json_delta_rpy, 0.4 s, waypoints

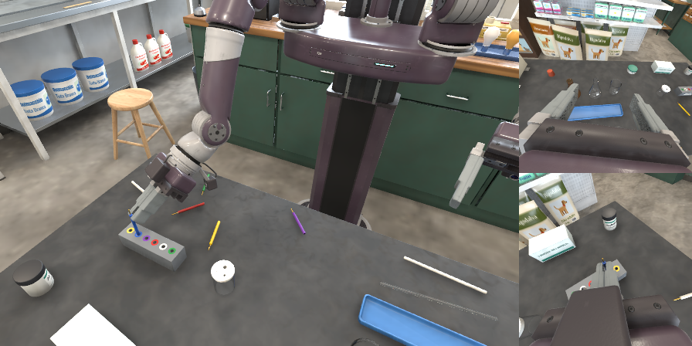R 686 -262 87, 74 -33 -58, -41 -91 0, 5. L 560 294 249, 85 -17 -49, -22 -98 -4, 94. Camera 941 133 542, -68 -34 -65, -46 89 1

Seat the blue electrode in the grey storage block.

{"right": {"position": {"x": 0.2, "y": -0.1, "z": -11.5}, "grip": 0.00}, "left": {"position": {"x": -0.1, "y": 0.1, "z": 0.0}}}
